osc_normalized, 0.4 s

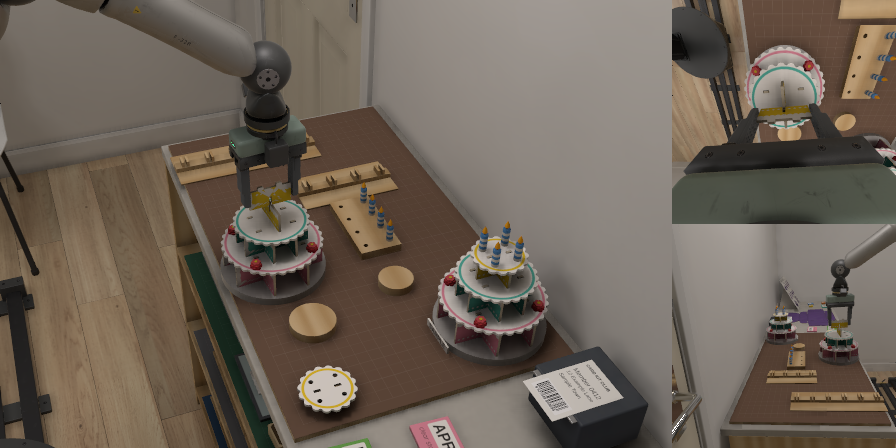R 597 -105 173, -1 0 -100, 100 8 -1, 71. Base. Camera 268 -1200 1004, 30 73 -62, 93 -37 1

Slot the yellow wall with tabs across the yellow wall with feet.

[-0.001, -0.002, -0.080, 0.000, 0.000, 0.000, -0.23, 0.000, 0.000, 0.000]
